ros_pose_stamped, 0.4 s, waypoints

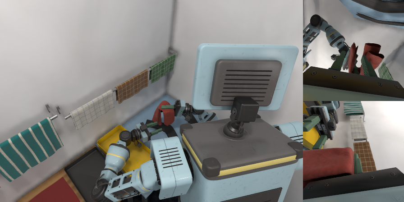R 473 144 291, 16 98 9, -16 -6 98, 5. L 419 185 187, 25 -97 -4, 97 25 -4, 48. Base. Camera -265 391 1099, 70 -17 -70, -21 -98 2
right_pose: {position: {x: 0.4731, y: 0.1436, z: 0.2914}, orientation: {x: 0.003, y: 0.676, z: 0.727, w: 0.116}}
right_gripper: {position: 0.0046}
left_pose: {position: {x: 0.4194, y: 0.1847, z: 0.1866}, orientation: {x: 0.430, y: 0.578, z: -0.437, w: 0.539}}
left_gripper: {position: 0.0479}
base: {forward: 0.0000, left: 0.0000, turn_left: 0.000}

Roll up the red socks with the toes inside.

right_pose: {position: {x: 0.4733, y: 0.1436, z: 0.2913}, orientation: {x: 0.003, y: 0.676, z: 0.728, w: 0.116}}
right_gripper: {position: 0.0055}
left_pose: {position: {x: 0.4293, y: 0.1727, z: 0.1875}, orientation: {x: 0.442, y: 0.535, z: -0.464, w: 0.550}}
left_gripper: {position: 0.0419}
